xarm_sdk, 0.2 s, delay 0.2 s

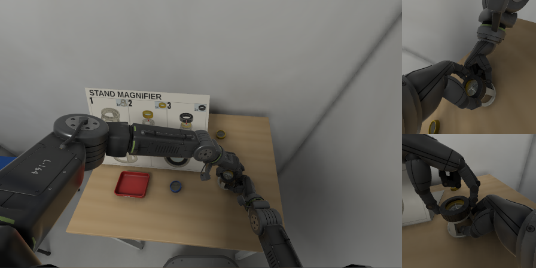R 409 -110 12, 40 66 -64, 86 -52 1, 11, tips 13 23 105, 12 56 105, 5 36 62, -8 34 56, -18 34 50. L 420 -96 58, 0 2 -100, -4 100 2, 52, tips 12 -7 105, 20 -72 105, 6 -71 105, -8 -34 48, -18 -34 44. Base. Head 0 54. Camera 125 0 709, 59 0 -81, 0 -100 0
right.set_servo_cartesian([409.3, -109.8, 12.2, 179.4, -50.3, 59.5])
right.set_gripper_position(115)
right.move_thumb(12.8, 22.8, 104.7)
right.move_index(12.4, 56.3, 105.4)
right.move_middle(4.9, 36.3, 62.5)
right.move_ring(-8.4, 33.6, 55.6)
right.move_little(-18.3, 33.6, 49.8)
left.set_servo_cartesian([419.6, -96.1, 58.2, 178.9, 0.1, -177.4])
left.set_gripper_position(547)
left.move_thumb(12.4, -6.9, 104.6)
left.move_index(20.4, -71.6, 105.2)
left.move_middle(5.5, -71.2, 105.1)
left.move_ring(-8.3, -34.4, 48.3)
left.move_little(-18.3, -34.3, 43.6)
base.move(0.0, 0.0, 0.0)
head.move(0.0, 54.0)

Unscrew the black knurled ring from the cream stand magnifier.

right.set_servo_cartesian([409.2, -110.1, 12.0, 179.4, -50.4, 59.4])
right.set_gripper_position(111)
right.move_thumb(13.1, 22.4, 104.0)
right.move_index(12.4, 54.2, 105.4)
right.move_middle(4.8, 37.1, 62.6)
right.move_ring(-8.5, 33.9, 56.0)
right.move_little(-17.1, 32.4, 50.8)
left.set_servo_cartesian([418.4, -97.1, 58.7, 179.7, 0.1, -138.9])
left.set_gripper_position(370)
left.move_thumb(15.8, -47.6, 93.0)
left.move_index(18.6, -49.8, 102.3)
left.move_middle(4.6, -50.5, 99.9)
left.move_ring(-8.3, -35.5, 47.7)
left.move_little(-18.0, -34.3, 43.5)
base.move(0.0, -0.1, 0.0)
